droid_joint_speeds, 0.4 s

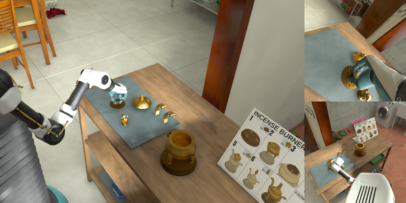R joints 21 10 102 -1 -85 17, 530 -313 80, 0 0 -100, 95 -30 0, 7, tips 15 35 124, 24 58 125, 6 56 125, -9 40 59, -21 39 54. Torso joints 345. Base. Camera -429 -1053 1088, 67 38 -64, 52 -85 5

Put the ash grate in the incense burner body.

[0.22, 0.79, -0.16, 0.79, -0.03, 0.06, 1.00, 0.000, 0.000, 0.000, 0.000, 0.000, 0.000, 0.000, 0.000, 0.000, -0.002, 0.004, -0.005, -0.001, 0.003, -0.003, 0.000, 0.000, 0.000, 0.000]
